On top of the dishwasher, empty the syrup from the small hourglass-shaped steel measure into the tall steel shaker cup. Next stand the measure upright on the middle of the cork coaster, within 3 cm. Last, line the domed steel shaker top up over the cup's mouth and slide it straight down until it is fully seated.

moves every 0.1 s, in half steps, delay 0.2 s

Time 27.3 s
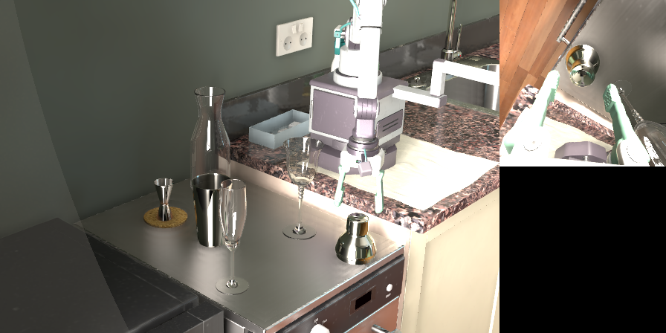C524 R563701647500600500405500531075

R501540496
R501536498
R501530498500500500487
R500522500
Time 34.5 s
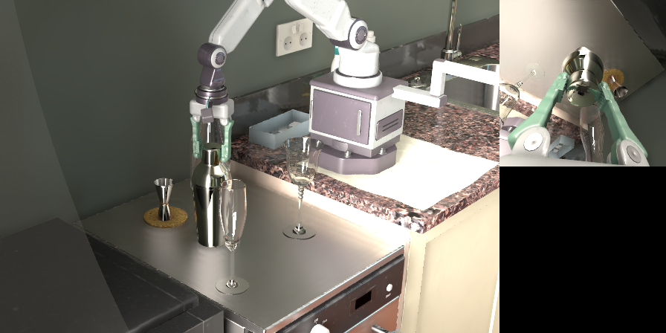C524 R482677661499600500405500532048

hold
R500504500500500500517
hold
hold
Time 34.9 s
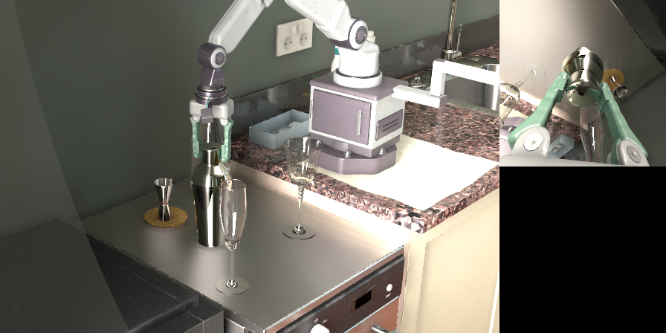C524 R482677661499600500405500532052

hold
R500498500500500500515
R500488500
R500474500
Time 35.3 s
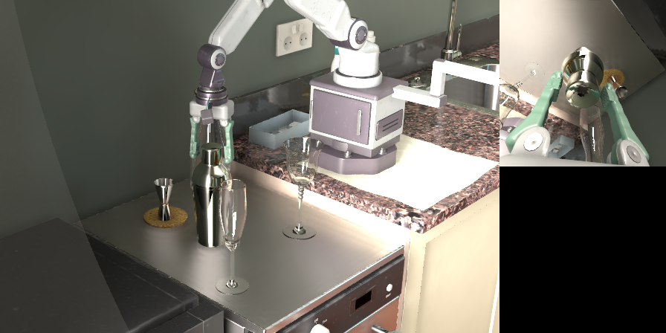C524 R482678661499600500405500532075

R500452500
R500434500
R500424500
R500428500
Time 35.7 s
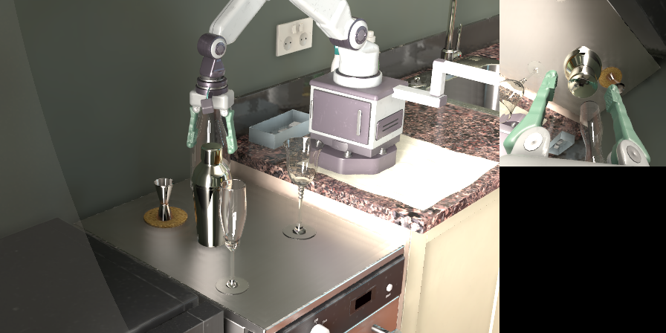C524 R482668661499600500405499532080

R500446500
R502466501
R500484500
R500496500
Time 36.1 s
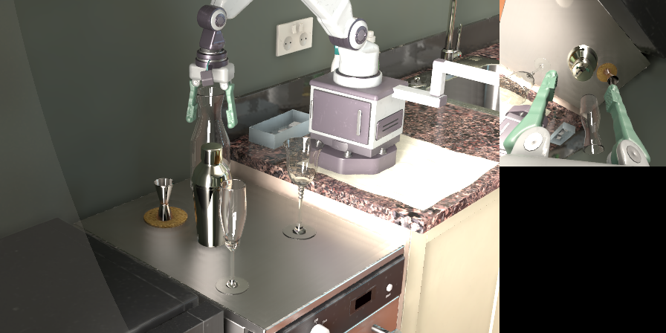C524 R482656661499600500405499532080

hold
hold
hold
hold
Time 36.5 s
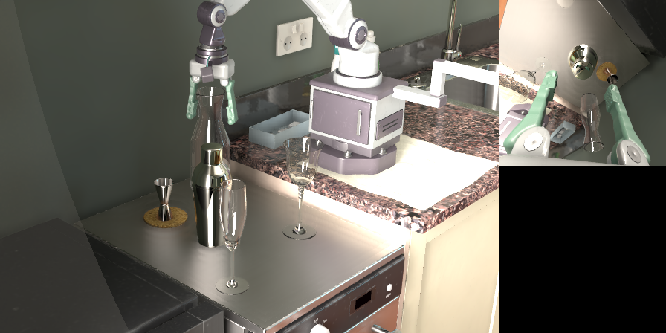C524 R482655661499600500405499532080

hold
hold
hold
hold
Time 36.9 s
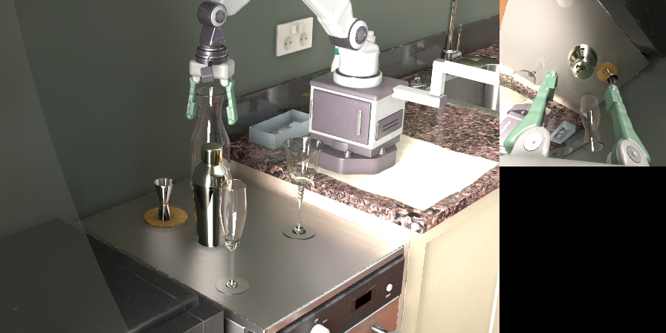C524 R482655661499600500405499532080

hold
hold
hold
hold
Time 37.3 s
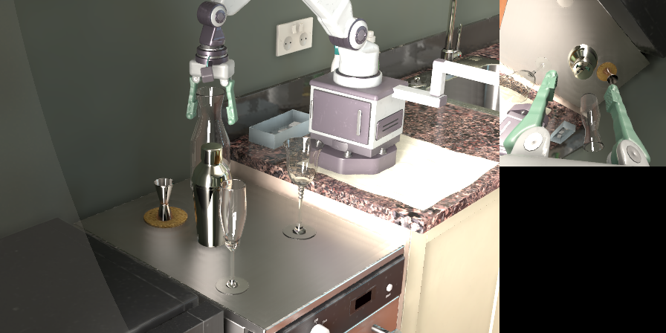C524 R482655661499600500405499532080

hold
hold
hold
hold
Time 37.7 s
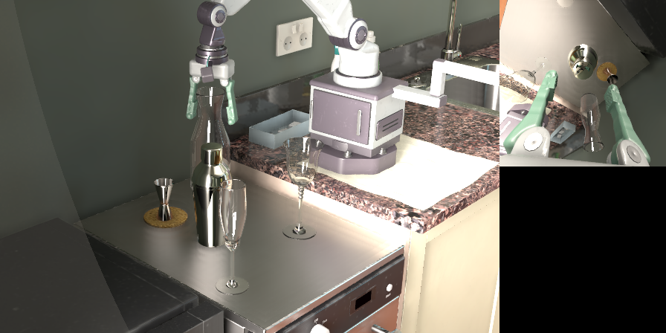C524 R482655661499600500405499532080

done
